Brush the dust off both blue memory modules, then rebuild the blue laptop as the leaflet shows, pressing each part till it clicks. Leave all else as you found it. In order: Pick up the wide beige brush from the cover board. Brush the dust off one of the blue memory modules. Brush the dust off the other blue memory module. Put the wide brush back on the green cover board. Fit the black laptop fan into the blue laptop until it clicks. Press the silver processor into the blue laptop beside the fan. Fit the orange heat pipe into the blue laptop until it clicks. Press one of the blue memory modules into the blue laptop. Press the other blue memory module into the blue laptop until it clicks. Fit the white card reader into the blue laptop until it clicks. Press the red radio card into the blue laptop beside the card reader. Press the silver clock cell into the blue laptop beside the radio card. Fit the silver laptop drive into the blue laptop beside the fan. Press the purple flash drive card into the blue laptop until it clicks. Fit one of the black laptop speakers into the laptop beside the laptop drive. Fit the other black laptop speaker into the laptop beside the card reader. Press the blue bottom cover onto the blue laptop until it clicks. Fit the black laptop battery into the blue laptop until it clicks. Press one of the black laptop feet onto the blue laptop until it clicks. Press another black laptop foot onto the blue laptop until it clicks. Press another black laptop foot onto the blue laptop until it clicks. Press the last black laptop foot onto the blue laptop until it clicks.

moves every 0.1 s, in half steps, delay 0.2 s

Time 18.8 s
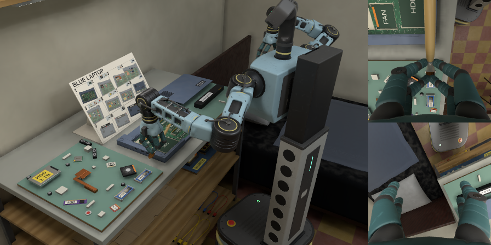C532 R611672687500600500415500447112t519434631i519566631m481566631r481434631e682645690 L467703522505600508585500447006t519512631i519490631m481495630r481506630e534659490

L434520380509498496500
L440522395508498497500
L453528415505500496500
L463530435502500499500
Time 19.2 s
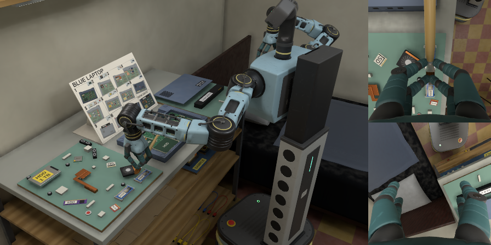C532 R611672687500600500415500447112t519434631i519566631m481566631r481434631e682645690 L457706506508599513585500447006t519512631i519490631m481495630r481506630e528659492

L477532457500500500500
L486526475
L494518489
hold
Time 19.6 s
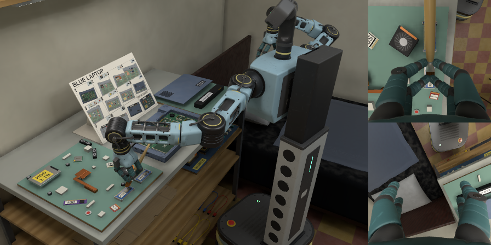C532 R611672687500600500415500447112t519434631i519566631m481566631r481434631e682645690 L451711496510598516585500448006t519512631i519490632m481495630r481506630e522658494

hold
L503500500
hold
hold
